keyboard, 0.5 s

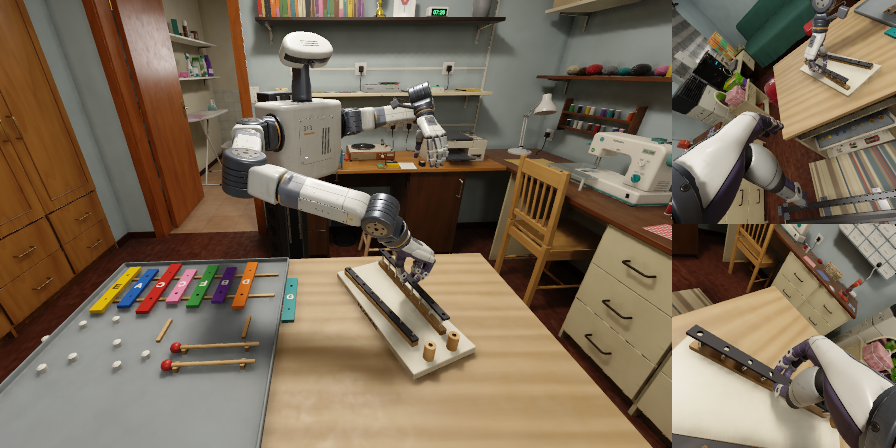R 181 460 613, -2 100 3, 95 1 31, 11, tips 15 33 124, 24 59 126, 6 60 125, -10 42 56, -22 42 51. L 298 265 1008, 0 100 0, -25 0 97, 96, tips 15 12 123, 21 -106 124, 4 -106 125, -13 -107 122, -28 -104 102. Base. Camera 533, 0 45 89, 100 1 0

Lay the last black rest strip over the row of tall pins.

R> f12 x11
